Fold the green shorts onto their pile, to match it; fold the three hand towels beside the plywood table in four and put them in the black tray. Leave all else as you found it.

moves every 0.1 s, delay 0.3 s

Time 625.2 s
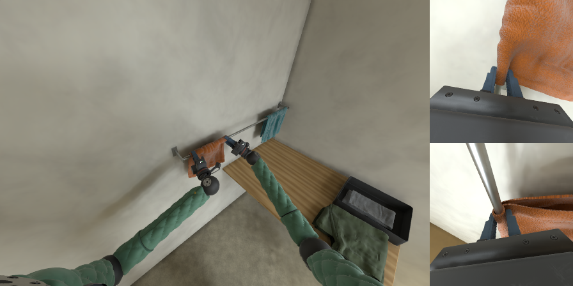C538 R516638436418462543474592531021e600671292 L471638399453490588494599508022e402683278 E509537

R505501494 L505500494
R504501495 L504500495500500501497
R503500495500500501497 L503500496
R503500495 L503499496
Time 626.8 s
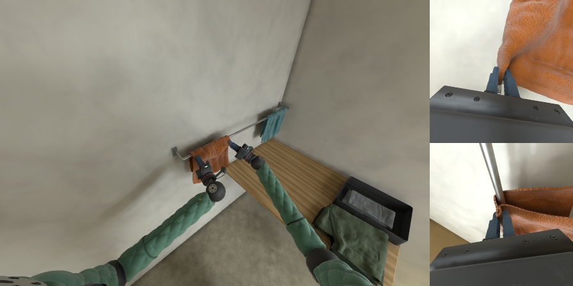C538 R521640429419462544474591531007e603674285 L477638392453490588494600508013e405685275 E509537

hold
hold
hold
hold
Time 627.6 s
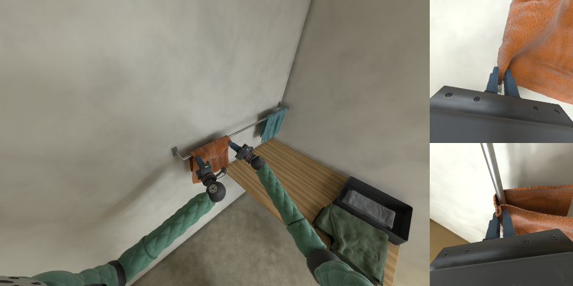C538 R521640429419462544474591531007e603674284 L477638391453490588494600508013e406685275 E509537

hold
hold
hold
hold
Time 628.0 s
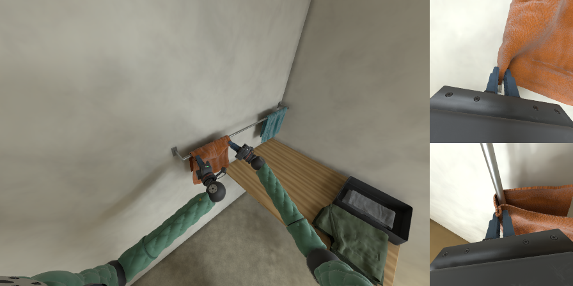C538 R521640429418462544474591531007e603674284 L477638391453490588494600508013e406685275 E509537

hold
hold
hold
hold
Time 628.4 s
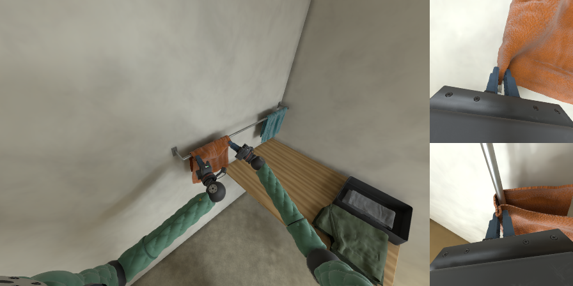C538 R521640429418462544474591531007e603674284 L477638391453490588494600508013e406685275 E509537

hold
hold
hold
hold
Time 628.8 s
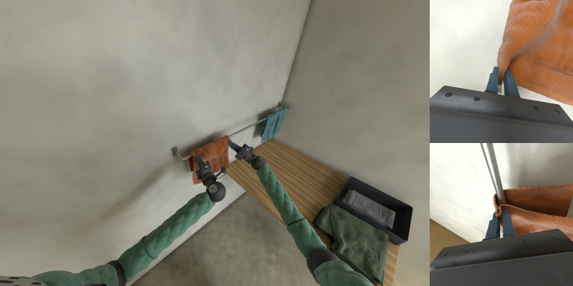C538 R521640429418462544474591531007e603674284 L477638391453490588494600508013e406685275 E509537

hold
hold
hold
hold
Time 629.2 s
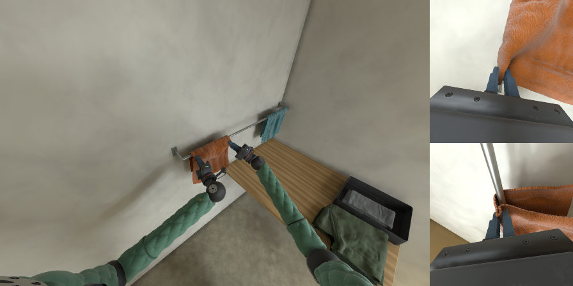C538 R521640429418462544474591531007e603674284 L477638391453490588494600508013e406685275 E509537

L500498499500500500494
R500498499 L500498499500500500494
R501496499498500498500 L501493498500500500494e503499508
R501493498497500497500 L502488497499500499495e505499509
R502490498496500496500 L502484496498500498495e509500509
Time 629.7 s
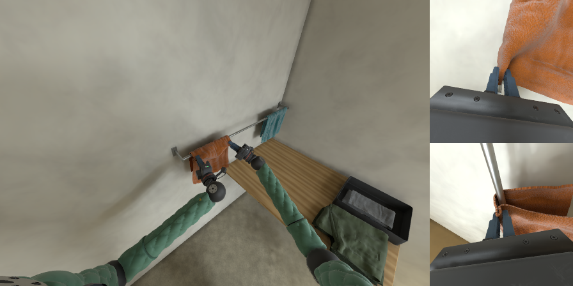C538 R521640429418462544474591531007e603674284 L477638391453490588494600508013e406685275 E509537

R500489497495500496500 L502483496497500498495e511500508
R502487498494500495500 L503481496497500498500e513500509
R501487497494500495500 L503480496497500497500e514500510
R502486497494500495500e531476513 L503478495497500497500e515500512
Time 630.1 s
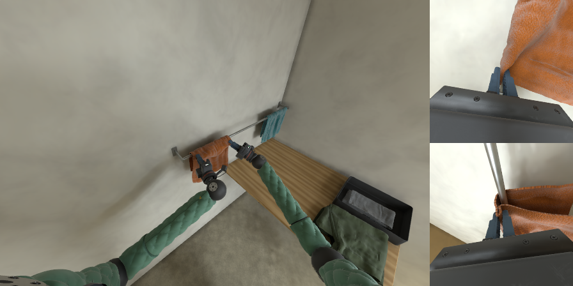C538 R522638429417468545478594526007e612670286 L478633391453493588496600505008e408685277 E509537

R502485497494500494500e533472515 L502478496497500497500
R503482498493500494500 L502476496497500497500
R502482497492500494500 L503475495497500497500
R502481496492500493500 L503472495497500497500
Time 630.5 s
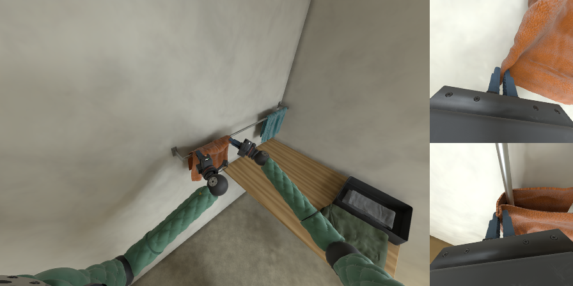C538 R522634428415476547484597519007e621664288 L479626390453498588499600501008e412686280 E509537

R502478496492500493500 L503469495497500497500
R503477496492500493500 L504466496496499497500
R503477496492499493500 L504464497496499497500e529493529
R504472496493499493500 L504462497496500497500e528490531
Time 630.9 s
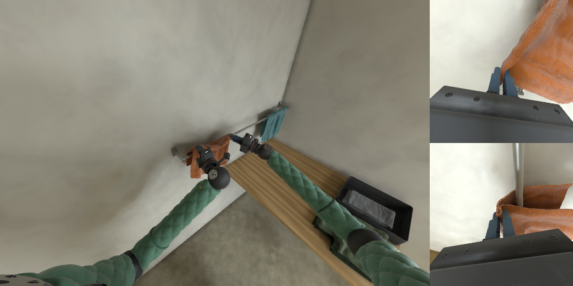C538 R523626427414491550494600507007e642643296 L480614388453506588504600496008e421685286 E509537

R504468497494500494500e524441519 L505462497497500497500e533490528
R504462497495500496500e520443517 L506464497497500497500e550495516
R505455496495500496500e517443515 L506465496496500497500e558495511
R507453496495500495500e514445512 L508472496496500497500e557495505
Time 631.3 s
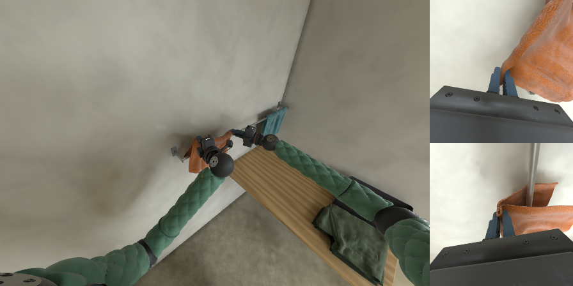C538 R525615426413505550503600496008e656617303 L482599387453513587509599490008e434682297 E509537

R509455497496500495500e511449510 L509479496496500496500e552494501
R509460498496499496500e508456507 L510489497496500496500e544495498
R510464499495499496500e506463505 L512496498496500496500e541496494
R511476498494500495500e504475502 L518504500496499497500e535497492
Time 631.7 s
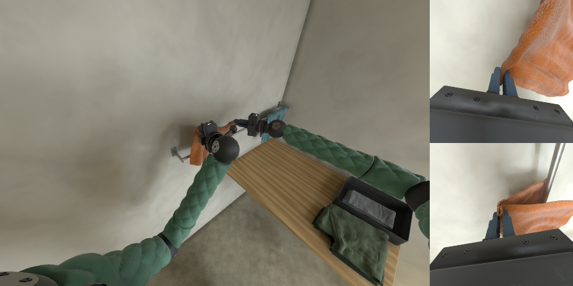C538 R528598425414513550509599489008e664591307 L486587386454520587513598484008e457680299 E509537

R514487499495500495500e503487499 L525509502496500496500
R519497500495500496500e503496497 L531513504496500496500
R525506502495500496500 L534515505496500496500e517494504
R533511505495500495500 L537518507495500496500e507492512
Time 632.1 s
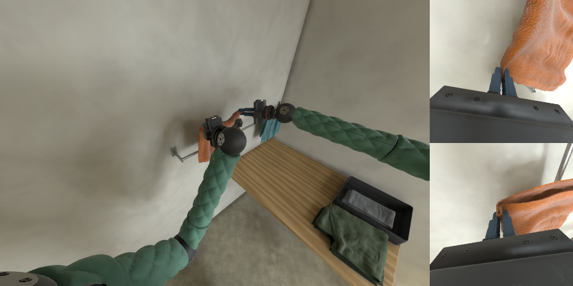C538 R534586425415522548515597482008e668576307 L493587386455528585519596478006e472679297 E509537

R536515507495500495500 L536519509495500496500e507492511
R539519508495500496500 L535521510495501496500e508492510
R539520508495500496500 L531521509495501496500e505493511
R539522510495500495500 L527521509495500496500e506494508
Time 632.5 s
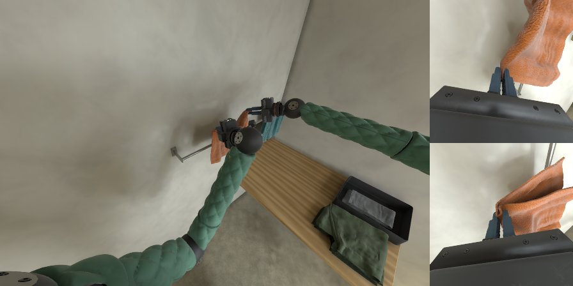C538 R544588427416529546520595476008e670575304 L506593389457535583523593473006e476677298 E509537

R534522511495500496500 L522520509496500496500e509496503
R528523511496500496500 L519521509497501496500e504497504
R525523511496500496500 L518522509497501497500e503498502
R521522510497500497500 L516522509497500498500e502497504
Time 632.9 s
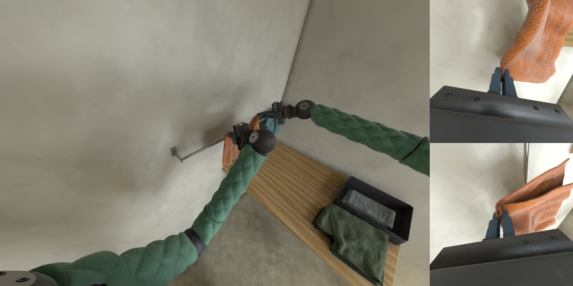C538 R563599432419539543527591468008e672578299 L521604394459544580529590466006e478675301 E509537

R518522510497500497500 L516523509498500498500e501497504
R518524510497501497500 L515524509498500498500e503498501
R518525510497501497500 L515525508497500497500e506499499
R517526509498500498500 L515525507497501497500e502498503
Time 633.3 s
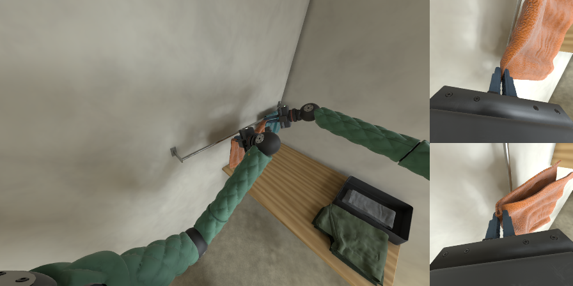C538 R574609437420545541531588464008e671581300 L529613399461548578532587462006e478675302 E509537

R516526509498500498500 L514525507498501498500e501498503
R515527509497500498500 L512526508498500498500
R514528508497500497500 L512526507498500498500
R513528508 L512526506498500498500e501498504
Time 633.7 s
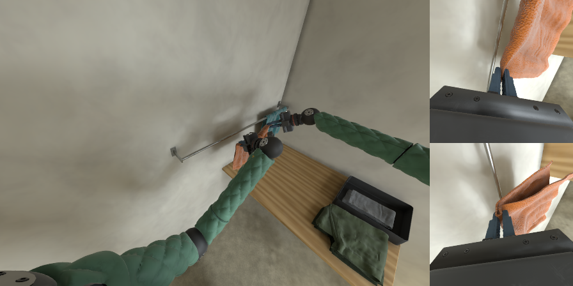C538 R582620442422549539533586460008e669585302 L536625403462552577534585459006e478675301 E509537

R513528507498501498500 L511526506498500498500e499497506
R512528506498501498500 L509526506498501498500
R510526506498500498500 L509525505497501497500
R509528505498500498500 L508525504e501498504
